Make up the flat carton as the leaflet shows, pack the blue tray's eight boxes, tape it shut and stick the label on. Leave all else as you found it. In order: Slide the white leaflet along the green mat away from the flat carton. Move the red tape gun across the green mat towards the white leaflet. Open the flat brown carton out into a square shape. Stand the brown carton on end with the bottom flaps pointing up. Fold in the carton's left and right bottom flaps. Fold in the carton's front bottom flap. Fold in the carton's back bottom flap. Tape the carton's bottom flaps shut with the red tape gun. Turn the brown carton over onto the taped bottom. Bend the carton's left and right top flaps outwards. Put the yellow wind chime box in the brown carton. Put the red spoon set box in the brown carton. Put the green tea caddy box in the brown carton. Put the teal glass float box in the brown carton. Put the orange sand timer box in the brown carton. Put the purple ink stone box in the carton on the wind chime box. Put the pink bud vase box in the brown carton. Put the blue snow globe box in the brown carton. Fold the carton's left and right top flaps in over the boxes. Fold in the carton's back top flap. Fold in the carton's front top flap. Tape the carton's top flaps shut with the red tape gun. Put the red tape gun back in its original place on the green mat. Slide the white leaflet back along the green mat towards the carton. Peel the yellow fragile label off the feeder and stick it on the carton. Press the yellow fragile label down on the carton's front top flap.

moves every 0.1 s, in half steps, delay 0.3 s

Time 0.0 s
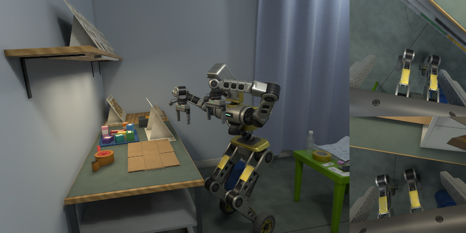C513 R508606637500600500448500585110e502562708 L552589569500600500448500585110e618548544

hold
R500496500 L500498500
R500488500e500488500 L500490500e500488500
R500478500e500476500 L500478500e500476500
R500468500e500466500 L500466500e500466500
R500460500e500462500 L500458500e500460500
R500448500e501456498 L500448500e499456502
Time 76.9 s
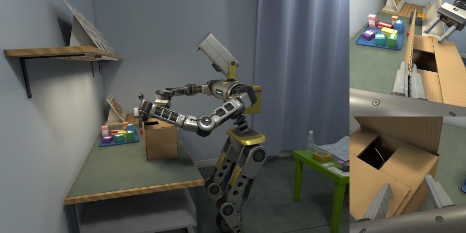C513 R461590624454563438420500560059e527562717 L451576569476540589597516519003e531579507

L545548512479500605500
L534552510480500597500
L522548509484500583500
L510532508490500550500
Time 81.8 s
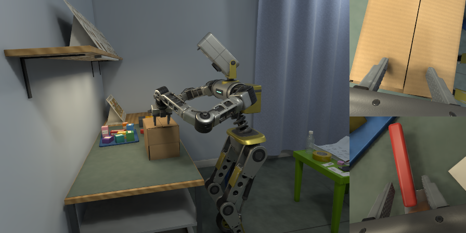C513 R446636680460591514533500594049e525570714 L474590577490589545598500521067e527572508

R500452500500500500479 L497508520
R498404500 L499508518500500498503
R500376498 L499508516498500498500
R502376494498500502500e503456512 L499508518
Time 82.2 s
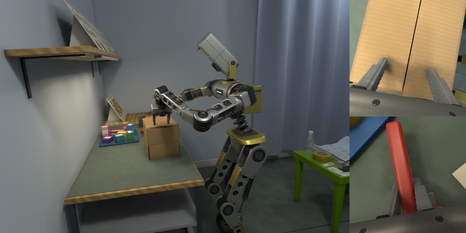C513 R445635681460591514533500594022e525570713 L473590580490590543598501521071e526571510

R505380482491504524500 L497508518500500500500
R511384468484508549500 L497508516500500500500
R512394463479508567500 L499512514
R507404470477506573500 L500516510500502500503
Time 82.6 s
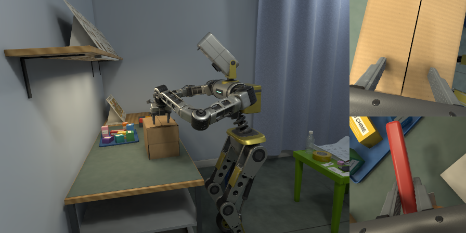C513 R445609679453588512534505594022e527561717 L473590582490591541598500522074e524570513

R501422480479504573500 L500518506
R499438488483504569500 L500518504
R498448492485502567500 L500518504
R498448496485502567500
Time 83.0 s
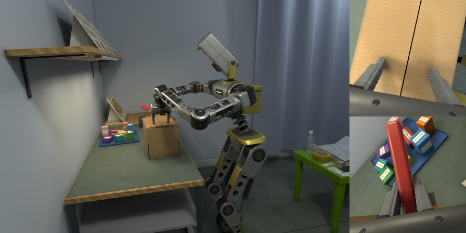C513 R447589673416553505528537589022e540557725 L472590584490591540598501522076e523570514

R500446500485502569500
R502440500483502573500
R504436500481502577500 L500514504
R506448498487502561500
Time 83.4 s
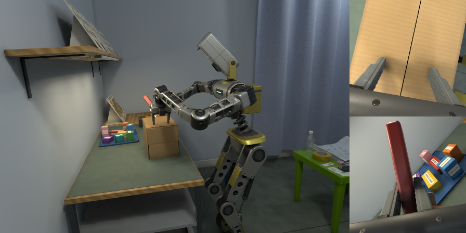C513 R447578672400507503506556583022e544558726 L472591584490591540598501522076e523570514

R504476498493500530500
R502492498
hold
hold
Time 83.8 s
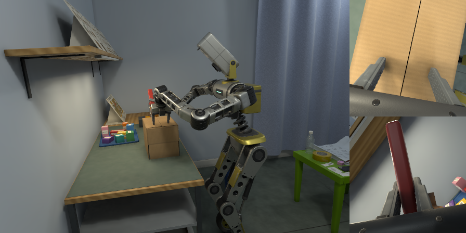C513 R448569672406467505483561577022e541565724 L472591584490591540598500522076e523570514

Le502490490
Re496494500 Le503466478
Le503450474
L500514506e503446478
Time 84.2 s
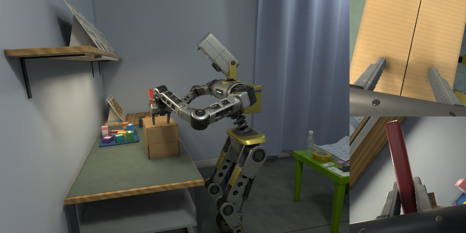C513 R448569672406467505483561578022e541565724 L472591584490591540598500522076e523569513

Le505442480
Le505440484
Re500500500 Le506440490
Le506440496
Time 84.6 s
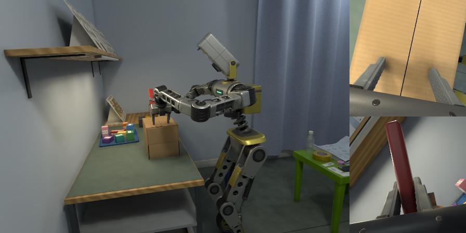C513 R448569671406467505483561578022e540564724 L472591584491591540598500522076e524556508

Le506442500
Le506444504
Le506440510
L500514506502500500500e507444514
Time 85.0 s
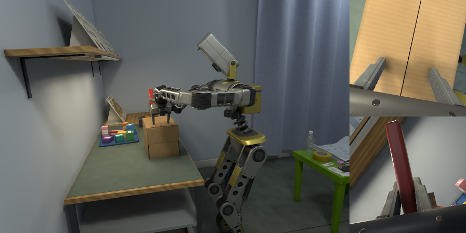C513 R448569672406467505483561578022e540564724 L472591584491591540598500522076e525542507

Le507446518
Le505448524
Le505458522
hold
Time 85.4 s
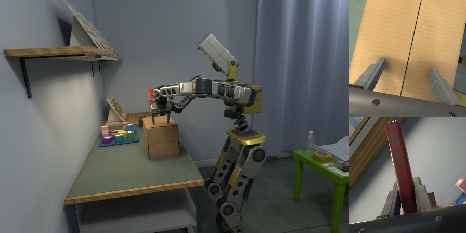C513 R448569672406467505483561578022e540564724 L472591584491591541597500522076e527529510

hold
R496498510498502500500
R495496516496504502500
R496496506498504502500
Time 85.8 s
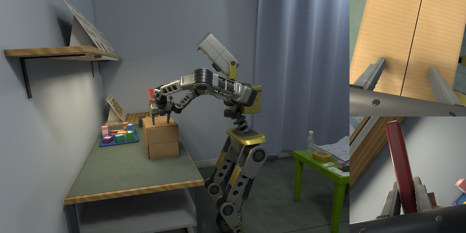C513 R448569672406467505483561578022e540564724 L472591583490591541597500522076e528523512

R499498486
R501500480
R501500484
hold
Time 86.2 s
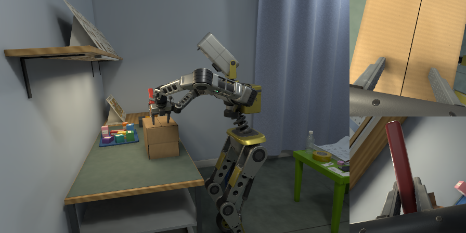C513 R448568672406466507484561577022e540565723 L472591583490591541597500522076e528523512

R500498492
R500486494
R500472494
R500464494496498500500
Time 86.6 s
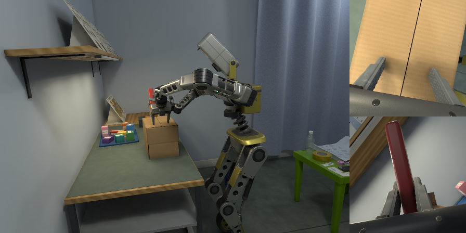C513 R448568671407465507484560579022e539566723 L472591583490591540597500522076e528523512

R500462494
R500464494496498500500
R500462494
R500452494500498502500
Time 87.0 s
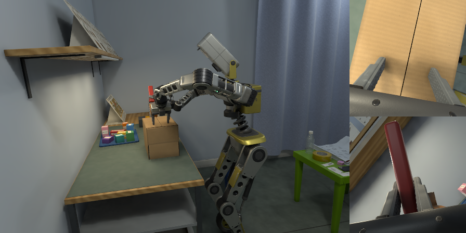C513 R448562670407465507484559579022e540564724 L472591583490591541597500522076e528523512

R502446490506498502500
R505448472514500503500
R508458456520500505500
R508478448518500505500
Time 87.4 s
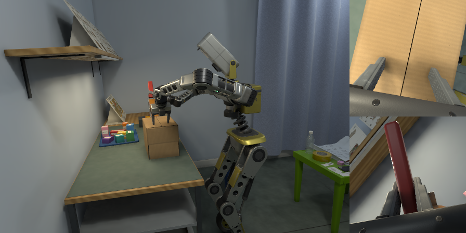C513 R448552669407464505482557580022e540561724 L472591583490591541597500522076e528523512

R508498450514500503500
R508504456512500501500e473512485
R506498462512500501500
R506494460514500501500
